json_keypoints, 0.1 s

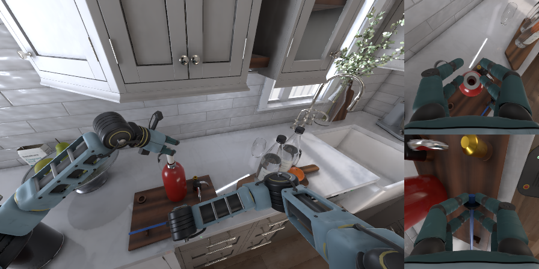R 392 -7 56, 42 2 -91, -91 -2 -42, 6, tips 19 -10 130, 19 12 130, -19 9 130, -19 -9 130. L 544 -7 328, 47 -52 -71, -74 -67 0, 27, tips 19 22 131, 19 -21 131, -19 -22 131, -19 23 131. Base. Camera 139 -22 663, 77 -21 -60, -26 -97 0
{"right": {"points": [341.3, -8.9, 164.4, 403.9, -6.8, 61.3, 380.4, -7.4, 50.3], "thumb": [18.6, -10.5, 130.2], "index": [18.6, 11.6, 130.5], "middle": [-18.6, 9.4, 130.2], "ring": [-18.6, -9.0, 130.2]}, "left": {"points": [486.7, 54.9, 412.9, 526.2, -23.2, 327.5, 561.2, 8.7, 327.6], "thumb": [18.6, 22.1, 131.2], "index": [18.6, -21.5, 131.2], "middle": [-18.6, -22.2, 131.3], "ring": [-18.6, 22.9, 131.4]}, "base": [0.0, 0.0, 0.000]}

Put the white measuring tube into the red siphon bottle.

{"right": {"points": [341.2, -9.2, 186.0, 401.1, -7.5, 81.5, 382.9, -7.9, 73.0], "thumb": [18.6, 2.0, 124.6], "index": [18.6, -9.3, 120.5], "middle": [-18.6, -8.9, 120.9], "ring": [-18.6, 9.0, 120.9]}, "left": {"points": [486.8, 54.1, 392.4, 526.3, -23.8, 306.8, 561.4, 8.2, 307.0], "thumb": [18.6, 21.9, 130.6], "index": [18.6, -21.8, 130.9], "middle": [-18.6, -13.2, 128.3], "ring": [-18.6, 13.9, 128.4]}, "base": [-0.2, 0.1, 0.000]}
